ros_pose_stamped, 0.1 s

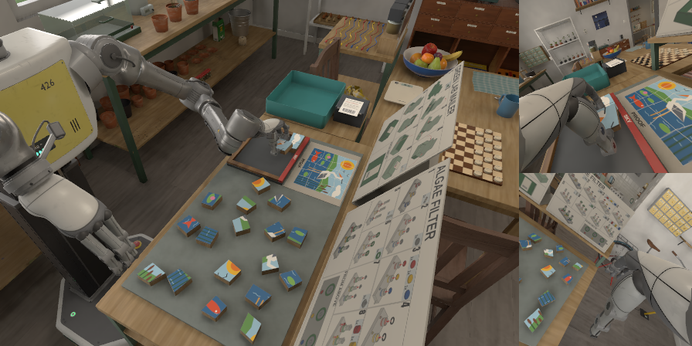R 486 -177 342, 0 0 -100, 100 0 0, 104, tips 9 -10 133, 25 112 135, 7 113 135, -11 113 131. L 543 501 80, 31 20 -93, -3 -98 -22, 26, tips 15 -21 123, 17 -78 123, 7 -48 68, -11 -46 61. Base. Camera 874 -339 835, -32 63 -70, 89 46 1
right_pose: {position: {x: 0.4863, y: -0.1770, z: 0.3425}, orientation: {x: 0.707, y: 0.707, z: -0.001, w: 0.000}}
right_gripper: {position: 0.1037}
right_thumb: {thumb_x: 0.0088, thumb_y: -0.0100, thumb_z: 0.1331}
right_index: {index_x: 0.0249, index_y: 0.1122, index_z: 0.1349}
right_middle: {middle_x: 0.0065, middle_y: 0.1127, middle_z: 0.1353}
right_ring: {ring_x: -0.0114, ring_y: 0.1131, ring_z: 0.1313}
left_pose: {position: {x: 0.5432, y: 0.5005, z: 0.0796}, orientation: {x: -0.982, y: 0.030, z: -0.155, w: 0.107}}
left_gripper: {position: 0.0260}
left_thumb: {thumb_x: 0.0147, thumb_y: -0.0207, thumb_z: 0.1226}
left_index: {index_x: 0.0170, index_y: -0.0779, index_z: 0.1231}
left_middle: {middle_x: 0.0067, middle_y: -0.0479, middle_z: 0.0678}
left_ring: {ring_x: -0.0111, ring_y: -0.0465, ring_z: 0.0606}
base: {forward: 0.0000, left: 0.0000, turn_left: 0.000}

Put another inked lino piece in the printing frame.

right_pose: {position: {x: 0.4864, y: -0.1770, z: 0.3425}, orientation: {x: 0.707, y: 0.707, z: -0.001, w: 0.000}}
left_pose: {position: {x: 0.5519, y: 0.5085, z: 0.0805}, orientation: {x: -0.980, y: -0.042, z: -0.149, w: 0.126}}
left_gripper: {position: 0.0104}
left_thumb: {thumb_x: 0.0155, thumb_y: -0.0320, thumb_z: 0.1202}
left_index: {index_x: 0.0186, index_y: -0.0667, index_z: 0.1200}
left_middle: {middle_x: 0.0067, middle_y: -0.0479, middle_z: 0.0677}
left_ring: {ring_x: -0.0110, ring_y: -0.0457, ring_z: 0.0611}
base: {forward: 0.0001, left: -0.0001, turn_left: 0.000}
